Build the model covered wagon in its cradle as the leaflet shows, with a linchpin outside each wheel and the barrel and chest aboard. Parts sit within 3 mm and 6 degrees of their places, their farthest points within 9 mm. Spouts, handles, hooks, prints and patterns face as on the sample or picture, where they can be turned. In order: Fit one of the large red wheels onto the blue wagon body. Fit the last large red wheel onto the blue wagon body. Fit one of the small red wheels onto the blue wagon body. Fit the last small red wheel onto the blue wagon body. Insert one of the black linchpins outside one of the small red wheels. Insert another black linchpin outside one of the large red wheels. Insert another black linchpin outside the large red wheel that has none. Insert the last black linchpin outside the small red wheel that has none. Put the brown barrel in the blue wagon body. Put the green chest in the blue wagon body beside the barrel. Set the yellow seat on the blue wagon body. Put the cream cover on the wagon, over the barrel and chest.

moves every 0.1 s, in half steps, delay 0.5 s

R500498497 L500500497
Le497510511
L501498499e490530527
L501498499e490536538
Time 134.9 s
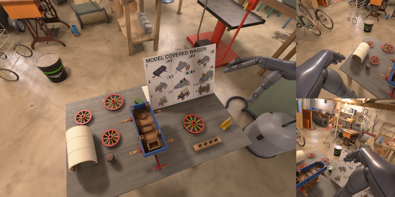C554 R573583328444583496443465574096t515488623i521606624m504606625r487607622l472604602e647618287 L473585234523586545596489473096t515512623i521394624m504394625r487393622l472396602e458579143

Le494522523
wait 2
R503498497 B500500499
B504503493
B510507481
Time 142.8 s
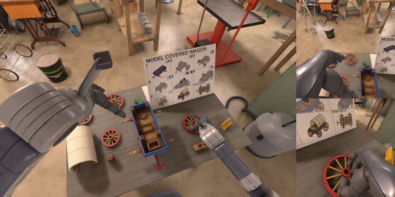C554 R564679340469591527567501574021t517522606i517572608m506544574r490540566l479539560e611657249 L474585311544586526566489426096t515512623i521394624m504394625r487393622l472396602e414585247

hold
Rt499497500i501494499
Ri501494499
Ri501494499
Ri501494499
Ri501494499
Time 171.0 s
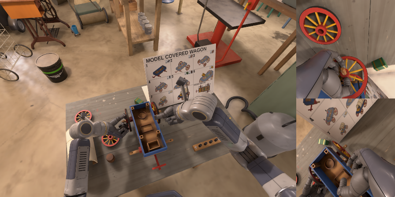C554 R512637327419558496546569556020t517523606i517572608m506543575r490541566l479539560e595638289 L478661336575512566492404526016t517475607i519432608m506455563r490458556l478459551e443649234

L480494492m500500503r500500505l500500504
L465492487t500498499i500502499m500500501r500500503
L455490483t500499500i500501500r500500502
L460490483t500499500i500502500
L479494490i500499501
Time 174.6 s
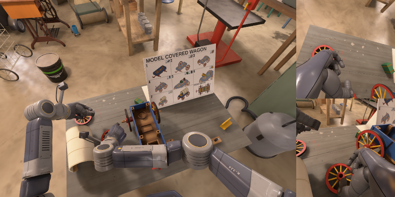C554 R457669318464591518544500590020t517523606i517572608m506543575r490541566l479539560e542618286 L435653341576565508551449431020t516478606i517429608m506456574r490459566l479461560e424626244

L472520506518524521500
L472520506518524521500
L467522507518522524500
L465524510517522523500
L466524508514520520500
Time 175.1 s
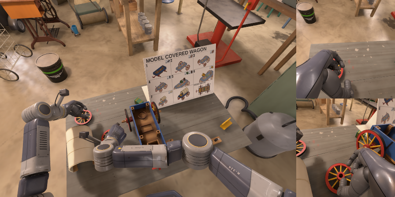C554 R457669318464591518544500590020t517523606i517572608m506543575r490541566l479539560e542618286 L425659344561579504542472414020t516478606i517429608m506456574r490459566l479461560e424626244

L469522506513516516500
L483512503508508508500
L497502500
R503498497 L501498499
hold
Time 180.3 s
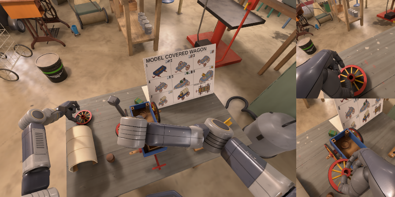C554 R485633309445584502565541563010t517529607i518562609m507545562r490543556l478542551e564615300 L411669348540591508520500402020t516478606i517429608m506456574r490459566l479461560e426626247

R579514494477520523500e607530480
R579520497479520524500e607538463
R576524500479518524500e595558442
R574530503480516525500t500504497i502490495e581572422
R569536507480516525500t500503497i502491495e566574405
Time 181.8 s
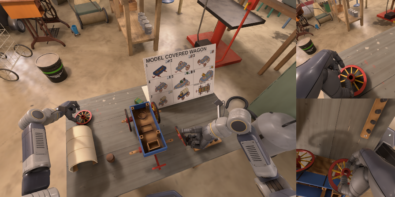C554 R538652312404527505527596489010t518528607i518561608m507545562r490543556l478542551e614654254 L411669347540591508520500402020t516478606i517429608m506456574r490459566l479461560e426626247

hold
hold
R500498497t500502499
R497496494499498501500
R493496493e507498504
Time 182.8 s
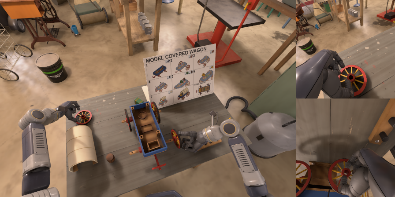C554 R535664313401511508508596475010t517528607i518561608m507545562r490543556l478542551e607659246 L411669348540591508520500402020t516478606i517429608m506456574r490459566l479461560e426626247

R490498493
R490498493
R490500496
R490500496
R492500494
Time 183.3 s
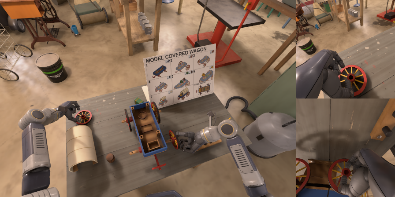C554 R532664312401511508508596475010t518528607i518561608m507545562r490543556l478542551e606659246 L411669348540591508520500402020t516478606i517429608m506456574r490459566l479461560e426626247

R492498494
R492498494
R492500494
R492500494
R492498494
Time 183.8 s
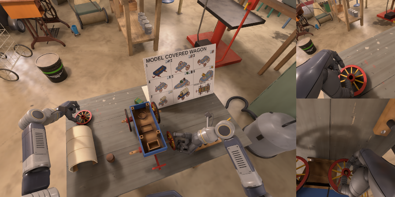C554 R529664311401511508508596475010t518528607i518561608m507545562r490543556l478542551e605659246 L411669348540591508520500402020t516478606i517429608m506456574r490459566l479461560e426626247

R492498494
R492500494
R492500494
R492500494
R493500496
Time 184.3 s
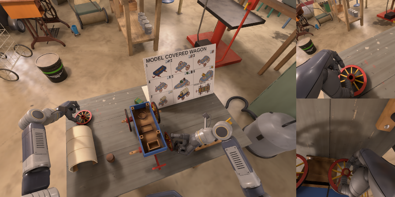C554 R526664310401511508508596475010t518528607i518561608m507545562r490543556l478542551e605659246 L411669348540591508520500402020t516478606i517429608m506456574r490459566l479461560e426626247

R494498497
Rt499503498i502491496
Rt499504498i502490495
R497500497t499506498i502489495
Rt499507497i502488494
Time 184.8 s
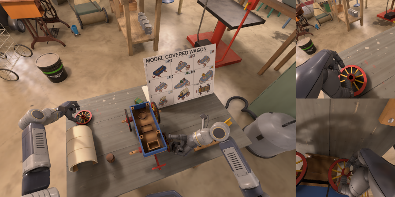C554 R523664309401511508508596475010t518528607i518561608m507545562r490543556l478542551e604659246 L411669348540591508520500402020t516478606i517429608m506456574r490459566l479461560e426626247

R500498497t499508496i502487493
hold
hold
hold
R501498499
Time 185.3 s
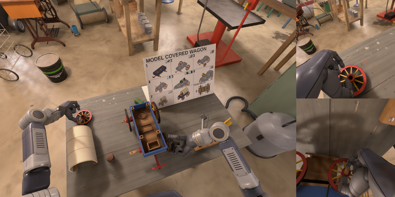C554 R523664309401511508508596475010t518529607i518562608m507545562r490543556l478542551e604659246 L411669348540591508520500402020t516478606i517429608m506456574r490459566l479461560e426626247

hold
hold
hold
Rt500507497i503488493
Rt500503498i501494497
Rt500499500i499500500
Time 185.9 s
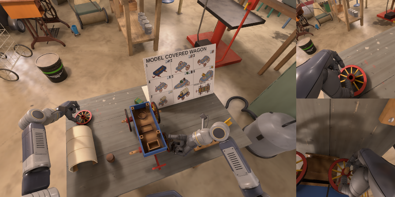C554 R523664309401511508508596475010t517529607i518562608m507545562r490543556l478542551e604659246 L411669347540591508520500402020t516478606i517429608m506456574r490459566l479461560e426626247

Rt500498500i499502500
Rt500496500i500503500
Rt499496500i499504500
Rt499494500i499508499m500499503r500498502l500499502
Rt500497500i499509500m500498507r500499504l500499503
Ri499507500m500499508r500497504l501498506
Rm500499507r500499505l500500504
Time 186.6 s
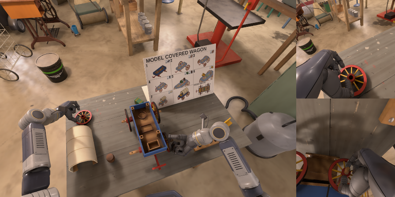C554 R523664309401511508508596475012t517528607i518563608m507545562r490543556l478542551e604659246 L411669348540591508520500402020t516478606i517429608m506456574r490459566l479461560e426626247

Ri500499500m500500505r500500504l500500502
R513498501r500500504l500500502
R530496507i501498500r500500502
R545492511i500499500r500500502
R549490513i500499500r500500502l501500501
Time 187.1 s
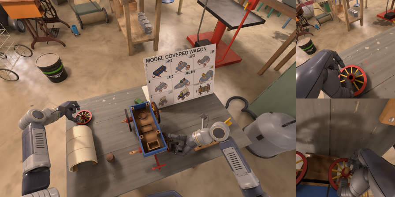C554 R523664309401511508508596475021t517522607i516573608m507543570r490540560l478540555e604659246 L411669348540591508520500402020t516478606i517429608m506456574r490459566l479461560e426626247

R538492510l501500501
hold
Rm500500501l500499501
hold
hold
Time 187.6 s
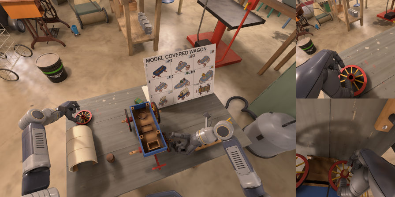C554 R530663311401511508508596475020t517522607i517572608m507543574r490541565l478540558e606659246 L411669348540591508520500402020t516478606i517429608m506456574r490459566l479461560e426626247

R510498499506498500500
R523494500513494499500
R531490503521490496500
R535486504527488493500
R537482503530486493500
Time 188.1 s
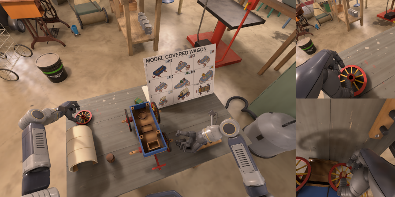C554 R533662312401511508508596475020t517522607i517571608m507543574r490540566l478539559e606659246 L411669348540591508520500402020t516478606i517429608m506456574r490459566l479461560e426626247

R535480501531484492500e521494501
R535478501531484492500e523492503
R535478501531484492500e520494500
R535478501531486492500
R537480503531486492500
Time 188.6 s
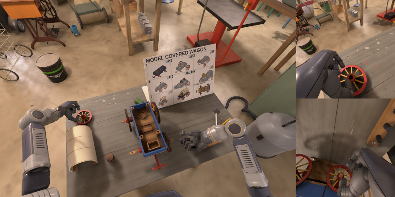C554 R540660313401514502513599493020t517522607i517571608m507543575r490540566l478539559e608658245 L411669348540591508520500402020t516478606i517429608m506456574r490459566l479461560e426626247

R538484501533484493500
R538488501531484494500
R538492501530486493500
R540494503531486492500
R540498503531484492500
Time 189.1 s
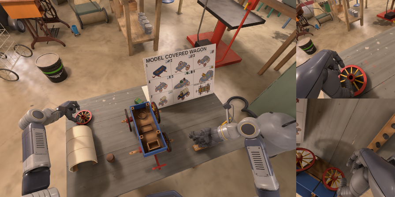C554 R550655313403523493520595525020t517522607i517571608m507543575r490540566l478539559e613657244 L411669348540591508520500402020t516478606i517429608m506456574r490459566l479461560e426626247

R541500501531484492500
R540502500531484492500e497502477
R538504501533486493500e494502477
R538506501531486494500
R537508500530484493500
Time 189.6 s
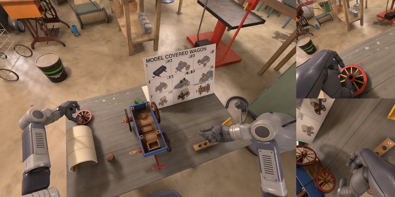C554 R561652314406533487521581555020t517522607i517571608m507543575r490540566l478539559e613657240 L411669348540591508520500402020t516478606i517429608m506456574r490459566l479461560e426626247

R538510501531484492500
R538510501531484492500
R537510500531486492500
R537512500531486492500e469508492
R537514500531484492500e467508499
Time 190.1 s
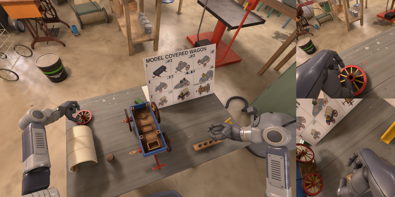C554 R571654315411544485516559579020t517522607i517571608m507543575r490540566l478539559e610659234 L411669347540591508520500402020t516478606i517429608m506456574r490459566l479461560e426626247

R535514499531484492500e473506501
R538514499531484492500e479506501
R538516499531486492500e484504504
R537518500527488493500e494502503
R537516500521488496500e503500503
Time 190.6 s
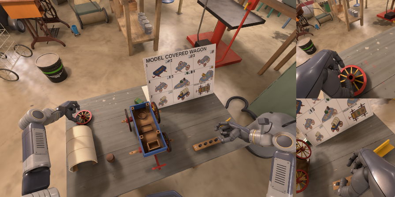C554 R582658316417555488507532595020t517522607i517571608m507543575r490540566l478539559e604660231 L411669347540591508520500402020t516478606i517429608m506456574r490459566l479461560e426626247

R527510499514492497500
R511504500
R503500500501500499500
hold
R500500497
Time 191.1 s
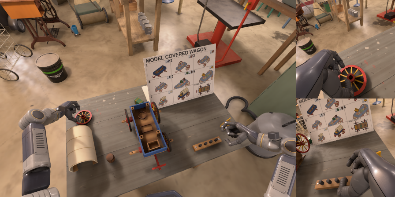C554 R592663316423563493495505600020t517522607i517571608m507543575r490540566l478539559e600661232 L411669348540591508520500402020t516478606i517429608m506456574r490459566l479461560e426626247

hold
L501502499500502500500
L506516500499510501500
L510528501499516501500
L511534500500512500500
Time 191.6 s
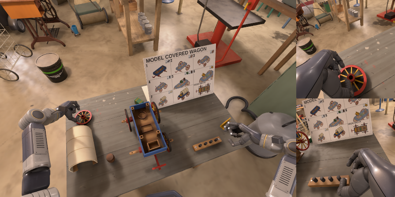C554 R595664316424564494493500600020t517522607i517571608m507543575r490540566l478539559e600661232 L411669348540591508520500402020t516478606i517429608m506456574r490459566l479461560e426626247

L511532500
L510524499
L506516497
hold
L501502499
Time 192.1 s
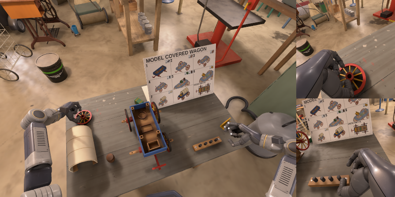C554 R595664316424564494493500600020t517522607i517571608m507543575r490540566l478539559e600661232 L412674348540591504513499401020t516478606i517429608m506456574r490459566l479461560e428626250

hold
Lt500500501
Lt500496501i500505501
Li500505500
Lt500495500i500505500
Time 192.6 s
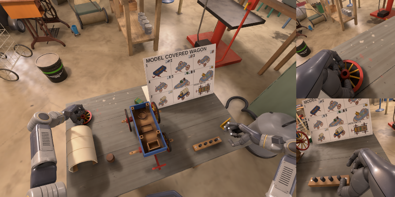C554 R595664316424564494493500600020t517522607i517571608m507543575r490540566l478539559e600661232 L414679348541591504512500401020t517478606i517429607m506456574r490459566l479461560e429627251

Li501505500
Lt500499500i501505500
Lt500503500i501505500
Li500505500
Lt500497499i500502499
L503500497t500491497i500504497m500500497r500500497l500500498
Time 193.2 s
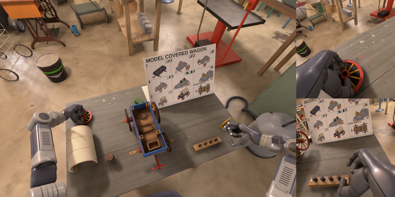C554 R595664316424564494493500600020t517522607i517571608m507543575r490540566l478539559e600661232 L414679348541591505512500401014t517474607i517434608m506456574r490459566l479461560e429627251

Lt501486495i502507495l501500497
Li502510495m500500497r500500497
Lt501491497i502510496m500500497r500500497l501499497
Lt500492497i501510496m500500497r500500497
Lt500491496i502511495m500500497r500500497l500500498
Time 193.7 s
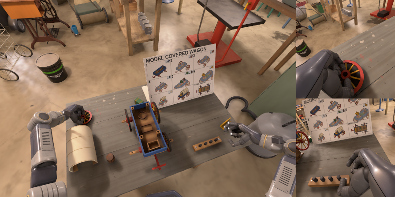C554 R595664316424564494493500600020t517522607i517571608m507543575r490540566l478539559e600661232 L414679348541591504512499401011t518473606i518438607m506456573r490459566l478461559e429627251

Lt500490495i502512494m500500497r500500497l500500498
L501494499500498500500m500500497l500500498
L501472499500492500500m500500497r500499497l500499498
L503446497500484500500t500492496i502511495m500500497l500499498
L507434499499474499500t499495498i501508497m500499498
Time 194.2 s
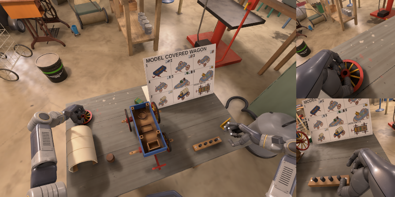C554 R595664316424564494493500600020t517522607i517571608m507543575r490540566l478539559e600661232 L414679348541591504512500401010t518471607i518437608m506456568r490459561l479460555e429627251

L511434500499466496500t499496498r499499499l500499499e483498469
L514440500500464494500t500495497m500499499
L516446501499464493500t500493496i501510495r499499499
L521450504500464489500t500492496i502511494r500499499
L524450504500466486500t500491496i502512494
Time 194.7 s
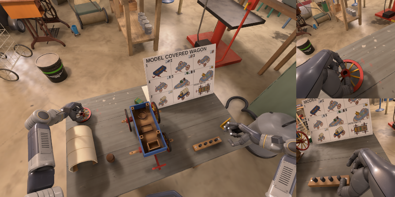C554 R595664316424564494493500600020t517522607i517571608m507543575r490540566l478539559e600661232 L414670348540591509524499403010t518471607i519437608m506456563r490459557l479459552e427628246

L528452503500466486500t500490495i502513493
L530452504501466484500t500492496i502511494
L535454504501468482500t500493496i502510495
L538456504501468479500t500494497i502509496e501494513
L542460506500470477500t499497498i501507497
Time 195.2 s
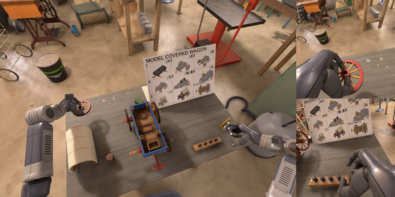C554 R595664316424564494493500600020t517522607i517571608m507543575r490540566l478539559e600661232 L420655350542588522555495416010t518471607i518437608m506455563r490457556l478458551e425628241

L544464504500472475500
L547468501500474475500
L549470499500476475500t500497498
L551474497500476472500
L551478494499476470500e511504514
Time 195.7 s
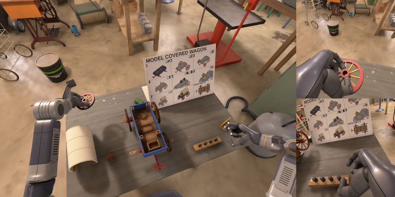C554 R595664316424564494493500600020t517522607i517571608m507543575r490540566l478539559e600661232 L429642352548580537576484437011t518471607i518437608m506455563r490457556l478458551e425628243

L551482492497478469500e510506513
L552484487497482469500e513510510
L550490482496482467500
L548494477496484467500
L544498473493484467500
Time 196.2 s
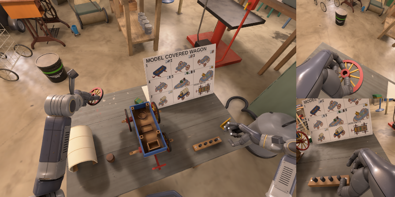C554 R595664316424564494493500600020t517522607i517571608m507543575r490540566l478539559e600661232 L443634352556566550582463457011t518471607i518437608m506455563r490457556l478458551e429630247

L540500469493486467500
L535504465492486466500
L531508460490488467500
L525508458490488467500
L523510458489490466500e516524476
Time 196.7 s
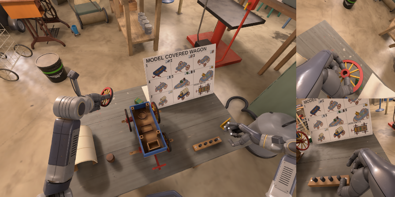C554 R595664316424564494493500600020t517522607i517571608m507543575r490540566l478539559e600661232 L457632348565550558573437473011t518471607i518437608m506455563r490457556l478458551e433635248

L518512456487490467500e514524475
L516514456487492467500t499496498i501508496e520524475
L511514458486492466500t499497498i501507496
L510514459484492467500
L507516459483494469500
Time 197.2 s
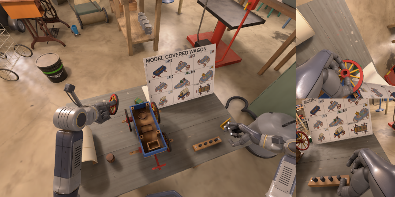C554 R595664316424564494493500600020t517522607i517571608m507543575r490540566l478539559e600661232 L465633338571533563551415488011t518471607i518437608m506455563r490457556l478458551e439643242

L506516458482494470500
L504518456480494469500
L504520451480494469500
L504528439480496472500
L504536425483498475500
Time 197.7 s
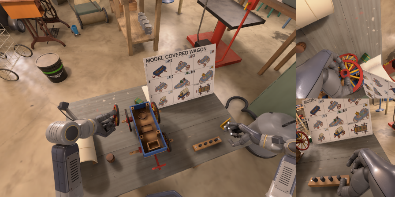C554 R595664316424564494493500600020t517522607i517571608m507543575r490540566l478539559e600661232 L469637326574520565522403504011t517471607i518437608m506455563r490457556l478458551e445650235

L506546415490498484500t500496498i502509496
L510556414496500496500t500494497
L520566426t500493497i502511495
L530572445t500492496i502512494
L534564472t500491495i502513493
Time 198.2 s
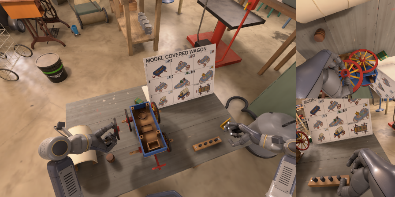C554 R595664316424564494493501600020t517522607i517571608m507543575r490540566l478539559e600661232 L470644310574511566494403523011t517471607i518437608m506455563r490457556l478458551e455656225

L531546492t500490495
L518524499
Lt500492496i503512494
Lt500496498i502508496
Lt499497498i501507496
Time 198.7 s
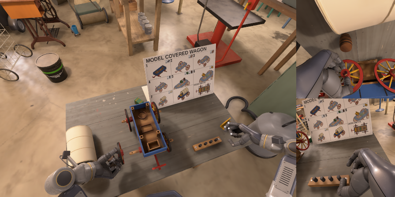C554 R595664316424564494493500600020t517522607i517571608m507543575r490540566l478539559e600661232 L476661294574510566491403524010t517471607i518437608m506455563r490457556l478458551e483662214

hold
L501500499
L499500499
hold
hold
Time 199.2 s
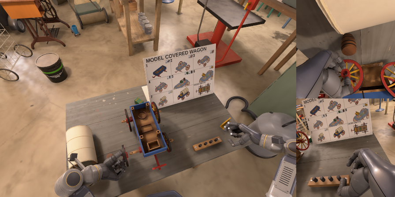C554 R595664316424564494493500600020t517522607i517571608m507543575r490540566l478539559e600661232 L478664294574511566492403525011t517471607i518437608m506455563r490457556l478458551e486662214

hold
L501498499500500497500
L506498500501502496500
L508496500501504496500
L510496501
L511498503
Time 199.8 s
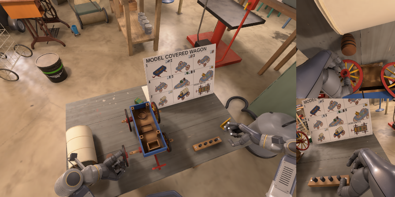C554 R595664316424564494493500600020t517522607i517571608m507543575r490540566l478539559e600661232 L478665294574511566492403525011t517471607i518437608m506455563r490457556l478458551e486662214

L511500503
L510500501
L511498500
L511498503
L510500501
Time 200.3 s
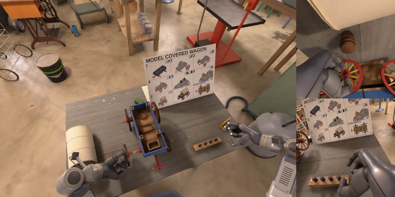C554 R595664316424564494493500600020t517522607i517571608m507543575r490540566l478539559e600661232 L480664295576508565490404525011t517471607i518437608m506455563r490457556l478458551e486662214

L510500501
L510500501
L510500501
L511500503
L511500503
